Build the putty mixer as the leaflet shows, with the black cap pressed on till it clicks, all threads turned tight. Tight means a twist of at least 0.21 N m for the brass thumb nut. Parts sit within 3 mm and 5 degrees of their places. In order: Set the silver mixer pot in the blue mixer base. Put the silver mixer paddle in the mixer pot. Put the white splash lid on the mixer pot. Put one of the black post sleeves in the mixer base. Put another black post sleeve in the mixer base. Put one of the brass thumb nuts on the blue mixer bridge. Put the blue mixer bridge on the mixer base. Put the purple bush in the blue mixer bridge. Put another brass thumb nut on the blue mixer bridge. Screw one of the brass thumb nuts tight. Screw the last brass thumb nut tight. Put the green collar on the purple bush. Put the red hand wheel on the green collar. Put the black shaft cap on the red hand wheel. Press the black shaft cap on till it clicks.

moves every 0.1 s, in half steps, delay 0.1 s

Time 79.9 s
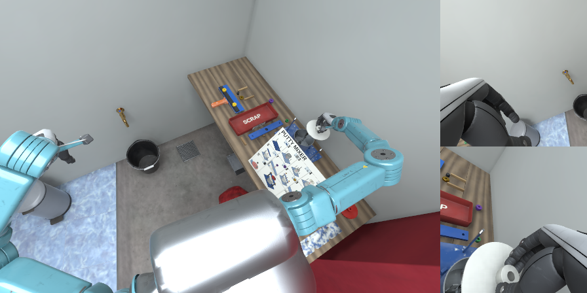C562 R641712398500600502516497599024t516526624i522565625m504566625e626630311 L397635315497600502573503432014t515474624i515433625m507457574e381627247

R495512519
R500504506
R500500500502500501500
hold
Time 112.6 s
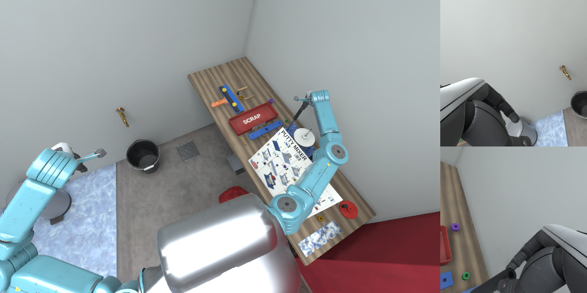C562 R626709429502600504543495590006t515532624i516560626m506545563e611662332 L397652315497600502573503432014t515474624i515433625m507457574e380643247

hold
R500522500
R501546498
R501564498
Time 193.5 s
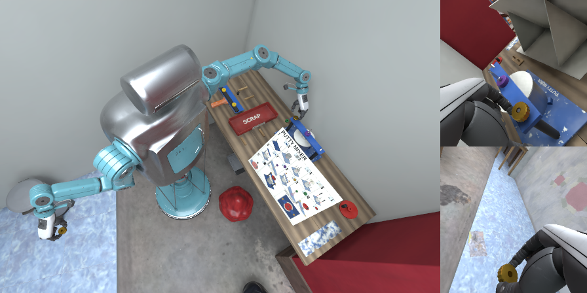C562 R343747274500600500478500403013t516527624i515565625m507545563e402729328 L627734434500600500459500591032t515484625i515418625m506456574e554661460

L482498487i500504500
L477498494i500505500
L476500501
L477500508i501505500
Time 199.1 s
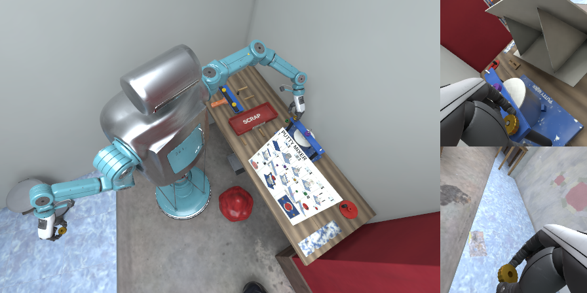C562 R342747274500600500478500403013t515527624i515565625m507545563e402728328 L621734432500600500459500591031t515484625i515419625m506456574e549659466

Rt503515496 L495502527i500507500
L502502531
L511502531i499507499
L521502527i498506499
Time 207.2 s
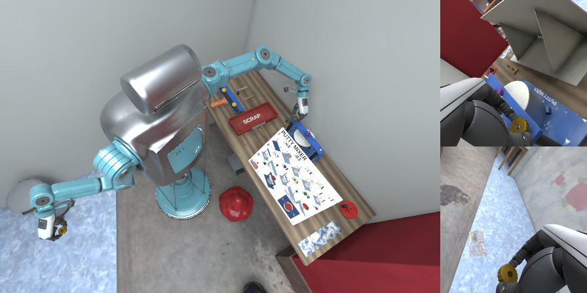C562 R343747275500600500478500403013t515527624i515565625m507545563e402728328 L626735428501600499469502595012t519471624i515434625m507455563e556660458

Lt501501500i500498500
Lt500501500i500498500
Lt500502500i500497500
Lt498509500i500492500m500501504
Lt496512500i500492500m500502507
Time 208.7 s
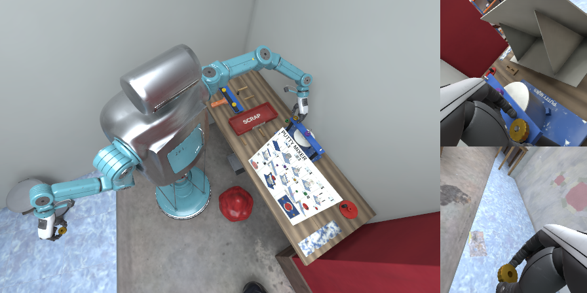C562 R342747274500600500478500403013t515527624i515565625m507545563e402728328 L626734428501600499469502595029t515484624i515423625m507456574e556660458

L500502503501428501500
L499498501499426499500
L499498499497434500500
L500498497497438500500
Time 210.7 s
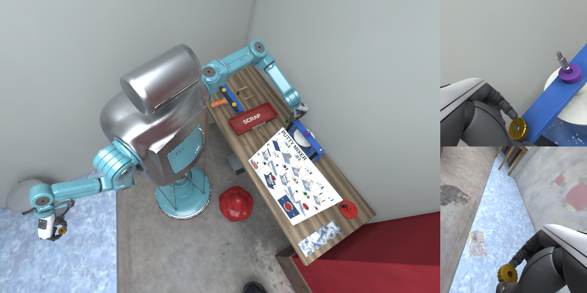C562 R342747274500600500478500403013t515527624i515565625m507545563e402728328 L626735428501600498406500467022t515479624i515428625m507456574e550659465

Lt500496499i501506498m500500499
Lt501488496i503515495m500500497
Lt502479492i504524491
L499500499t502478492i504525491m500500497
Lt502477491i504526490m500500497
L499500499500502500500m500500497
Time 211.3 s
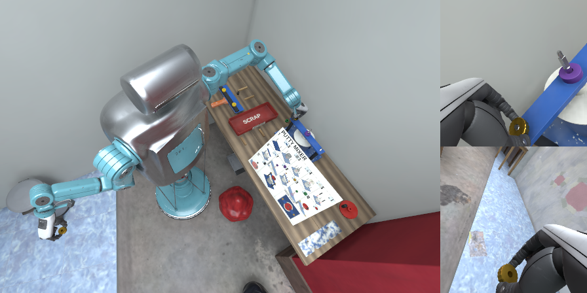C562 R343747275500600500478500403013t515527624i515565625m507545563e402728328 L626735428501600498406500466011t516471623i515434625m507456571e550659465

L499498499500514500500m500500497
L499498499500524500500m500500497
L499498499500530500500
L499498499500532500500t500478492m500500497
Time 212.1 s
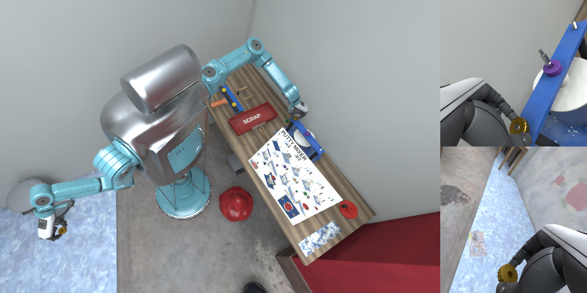C562 R343747275500600500478500403013t515527624i515565625m507545563e402728328 L626735429500600498400500498011t519471623i515433625m507456564e547659469

L500498497500514500500
L499498496500512500500t497478492
L499498496500512500500
L499498496499512499500
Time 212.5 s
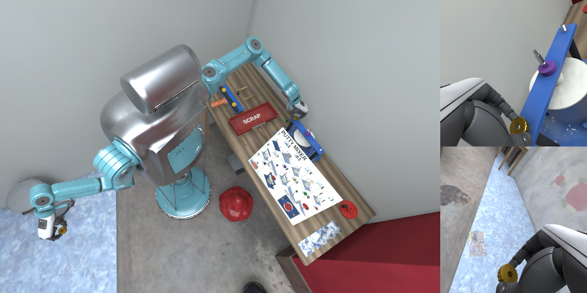C562 R343747275500600500478500403013t515527624i515565625m507545563e402728328 L626735429501600498400501507012t519471623i515434625m507455563e546659470

L499498496500512500500
L499498496500514500500t496478492i505527490
L499500496500514500500
L497498497500512500500
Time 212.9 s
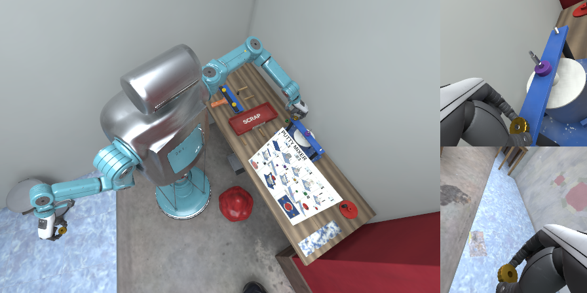C562 R343747275500600500478500403013t515527624i515565625m507545563e402728328 L626735428501600498401501515012t519471623i516433625m507455563e545659470

L500500503500512500500
L500500506500512500500
L500498506501520499500
L500500506501528499500
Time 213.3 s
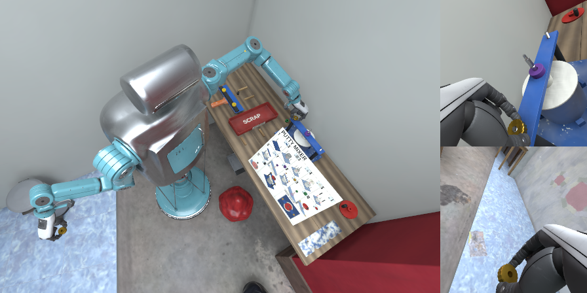C562 R342747274500600501478500403013t515527624i515565625m507545563e402728328 L626735427501600498403501523010t516470623i518436625m507455563e545659470

L500500506501532499500
L500500506500530500500
L501500507500524500500
L501500507501516499500
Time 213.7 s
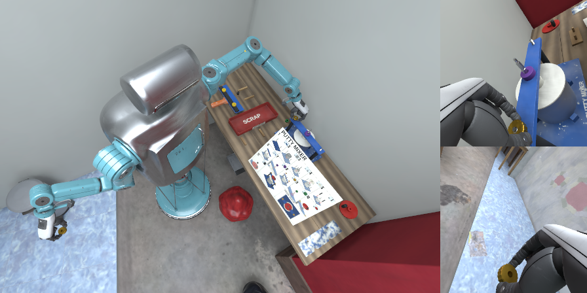C562 R342747274500600501478500403013t515527624i515565625m507545563e402728328 L626735427501600498410502543010t519471623i518436625m507455563e545659470

L500500506501512499500t495477491i501523490
L500500506501512501500
L500500508501512501500
L500500508501514499500
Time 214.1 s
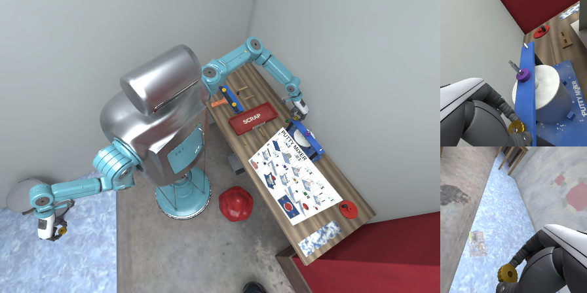C562 R342747274500600501478501403013t515527624i515565625m507545563e402728328 L626735427500600498414501551010t520470623i515436624m507455563e545659470

L500500508501520499500
L501500510501526499500t493478492i504524490
L501500507500524500500
L501500507500516500500
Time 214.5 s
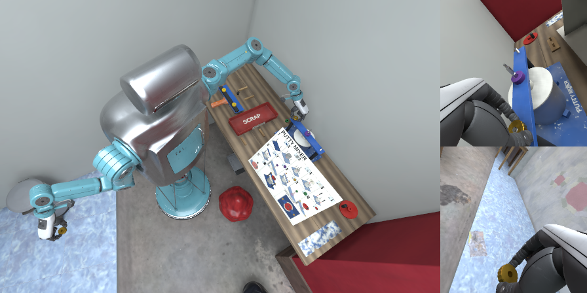C562 R342747274500600501478501403013t515527624i515565625m507545563e402728328 L626735427501600498422502562009t522470623i515436624m507455563e546659469

L501500507501512499500
L503500509501512499500t491479492i505525490
L507498513501512499500t492476491i505526489
L508498514501512499500
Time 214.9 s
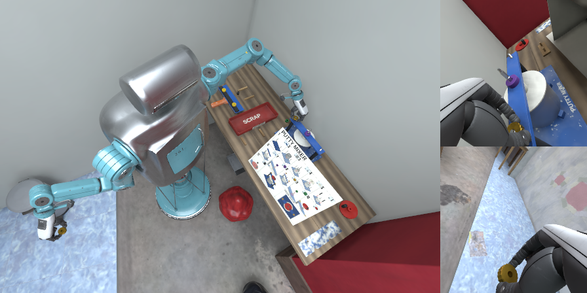C562 R342747274500600501478501403013t515527624i515565625m507545563e402728328 L625735426501600498428502569006t519468623i517440623m507455563e547659468

L508498514501518499500i502522491
L510498516503526497500
L510500516503530497500i504523490
L510500516500530497500t499477491i505524490
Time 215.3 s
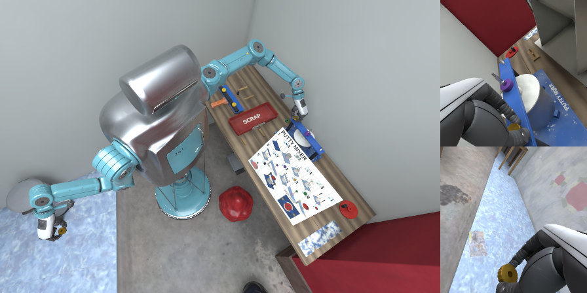C562 R342747274500600501478501403013t515527624i515565625m507545563e402728328 L624735426500600498439502579002t520465622i516441624m507455563e549659467

L510500516500532497500t498480492i504522491e522498479
L514498514500532497500t498487495i502513494
L510498507501532499500t497496499i501505498
L507498507503528497500t496500501i500501500
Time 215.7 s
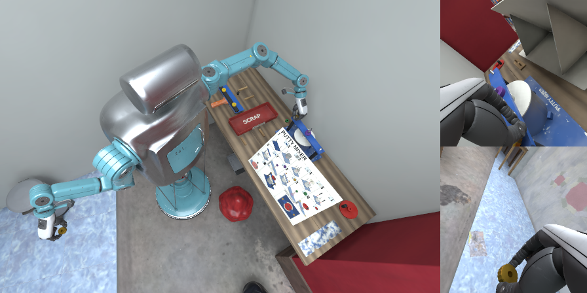C562 R342747274500600501478500403013t515527624i515565625m507545563e402728328 L625735428500600498459502591000t521456620i517450621m507455563e553660462

L507498507500518497500t495504502i499500501
Lt495506502i499497502
Lt495507502i499496502
Lt495508503i499495502m500500502
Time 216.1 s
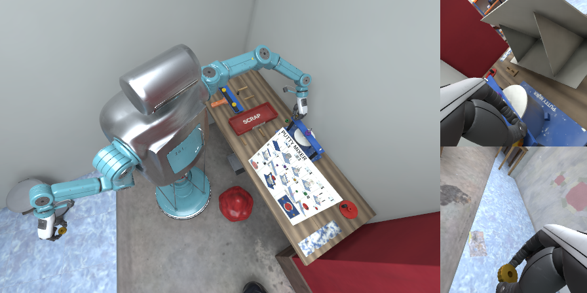C562 R342747274500600501478501403013t515527624i515565625m507545563e402728328 L625735428501600497469503595000t520457621i517448623m507455563e556661459

Lt495506502i500498501m500501503
L506500506t495502501i500502500m500501503
Lt495500500i501504499m500500501
Lt495499500i501504499m500499499
Li501504499m500499498
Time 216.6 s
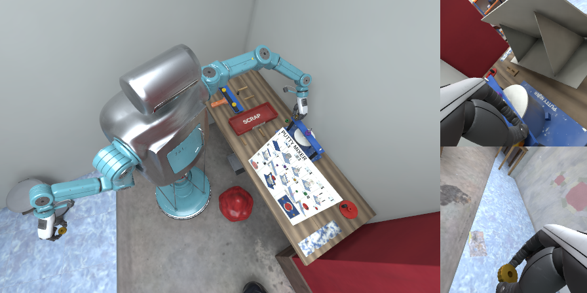C562 R342747274500600501478501403013t515527624i515565625m507545563e402728328 L625734428501600497469503595000t521459622i517446624m507456565e556660459

hold
Lm500500498
Lt495499500i500504499
L506498506
L506486506
L506472506501500499500i501505498
L506462506t495498499
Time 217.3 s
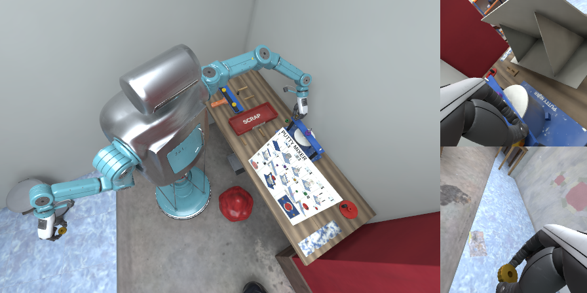C562 R342747274500600501478501403013t515527624i515565625m507545563e402728328 L625734428501600498469503595000t521459623i517447625m507455563e555660459

L504462504
L501476501t497497499
hold
Lt497500502i500500502m499501512
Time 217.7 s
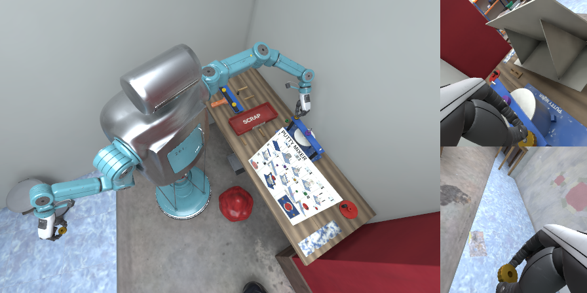C562 R343747275500600500478500403013t515527624i515565625m507545563e402728328 L626727428502600498469502595000t518459623i517448624m507455563e554658461

hold
Lt497499501i500502500
Lt499505500i499495499
Lt499510500i498488500
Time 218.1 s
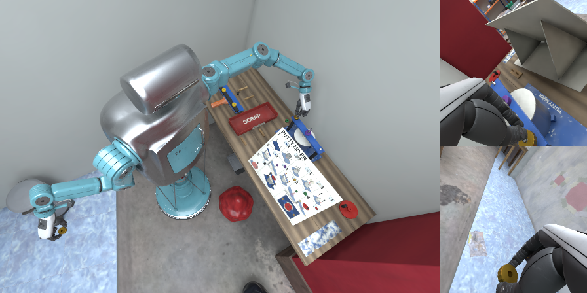C562 R343747275500600500478500403013t515527624i515565625m507545563e402728328 L626727428502600498469502595000t516460625i517447626m506456574e554658461

Lt500515500i498482500
Lt500518500i499481500
Lt500515500i500485500
hold
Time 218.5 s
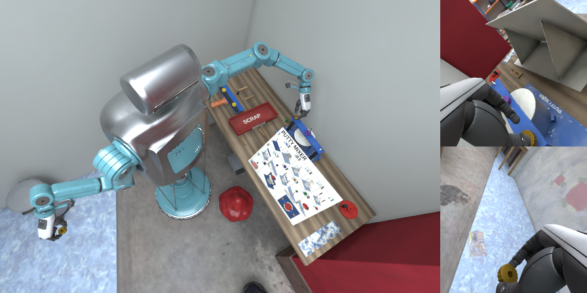C562 R342747274500600500478500403013t515527624i515565625m507545563e402728328 L626727428502600498469502595015t515474625i515432626m506456575e554658461

hold
hold
hold
hold
hold
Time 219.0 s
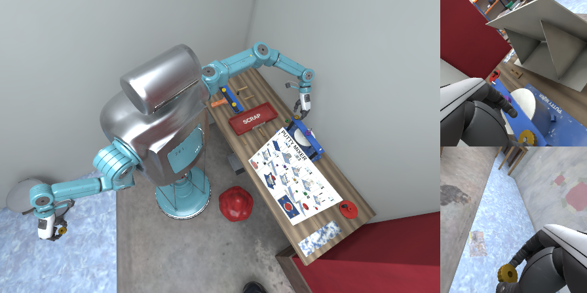C562 R342747274500600500478500403013t515527624i515565625m507545563e402728328 L626727428502600498469502595029t515483625i515423626m506456575e554658461

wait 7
L508500509t500501500
L515500516
L513500510
hold
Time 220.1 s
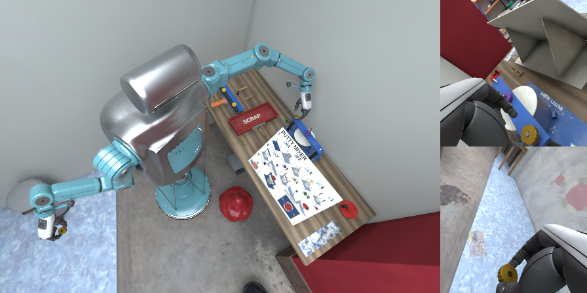C562 R342747274500600500478500403013t515527624i515565625m507545563e402728328 L628727430502600498469502595030t515484625i515423626m506456575e555659460

hold
hold
L500514500501500501500
L500530500504500504500
L500538500
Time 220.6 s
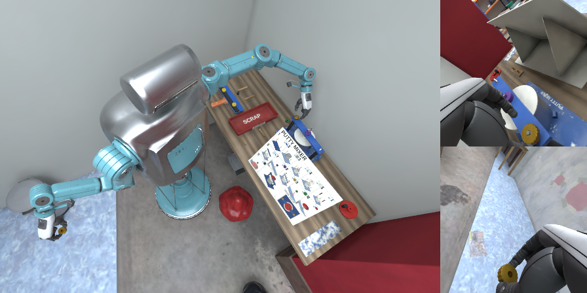C562 R342747275500600500478500403013t515527624i515565625m507545563e402728328 L628728430501600498469502595030t515484625i515423626m506456575e556659458

L500534500
L500522500
L500508500
hold
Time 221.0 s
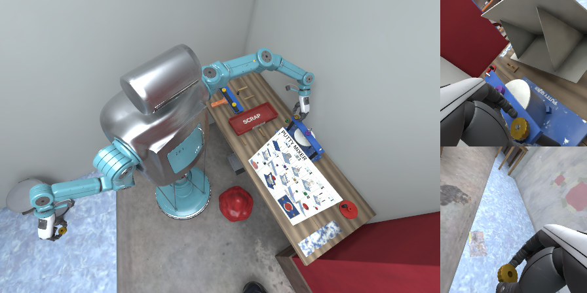C562 R343747275500600500478500403013t515527624i515565625m507545563e402728328 L628734430500600500469500595030t515484625i515423626m506456575e558662456

hold
hold
L500500500501494499500
L500500500501464499500
L499500501501430501500
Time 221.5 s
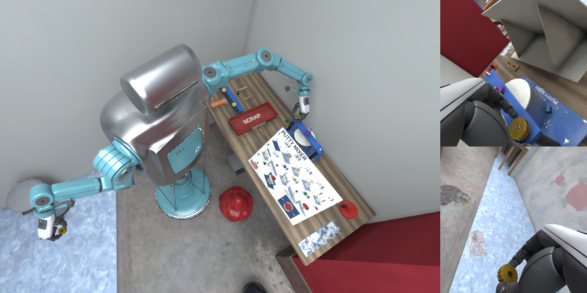C562 R343747274500600500478500403013t515527624i515565625m507545563e402728328 L628735430500600501465499594030t515484625i515423626m506456575e557661456

L499498501500422500500
L499498499499430499500
L500500497499436499500
L501500499499440499500
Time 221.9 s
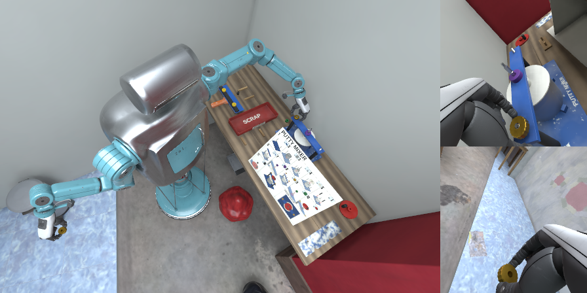C562 R342747275500600500478500403013t515527624i515565625m507545563e402728328 L628734431500600501424499565030t515484625i515423626m506456575e549659467

L501498499500440500500
L500500500500440500500
L501500501500436500500
L501500501500428500500
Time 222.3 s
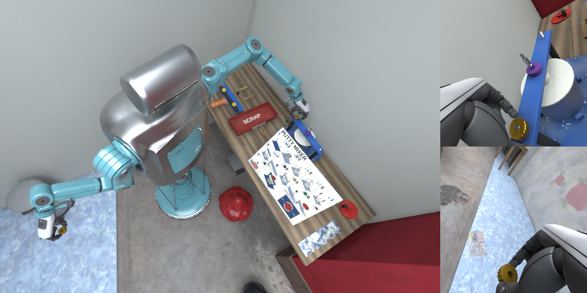C562 R342747274500600500478500403013t515527624i515565625m507545563e402728328 L627734430499600501404499528030t515484625i515423626m506456575e546659469

L503500500500420500500
L503500500501410499500
L501500501501404499500e545494457
L503498500500402497500
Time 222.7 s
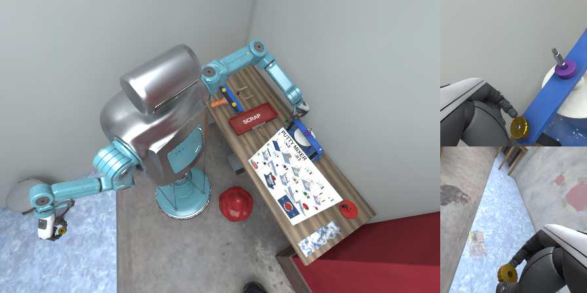C562 R342747275500600500478500403013t515527624i515565625m507545563e402728328 L628735430499600501405499469030t515484625i515423626m506456575e550659466

L503496500500408497500
L499502499500440500500
hold
hold
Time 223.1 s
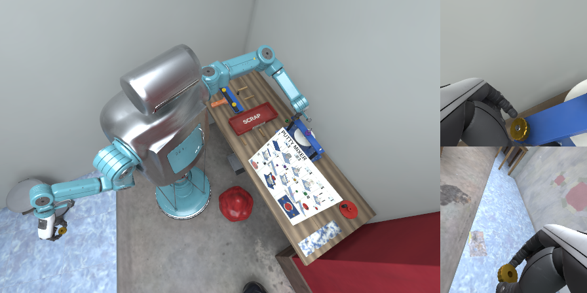C562 R343747274500600501478501403013t515527624i515565625m507545563e402728328 L628734430500600500433500426030t515484625i515423626m506456575e558658455

hold
hold
Lt500494500i499507500
L500502497t500488500i499512500
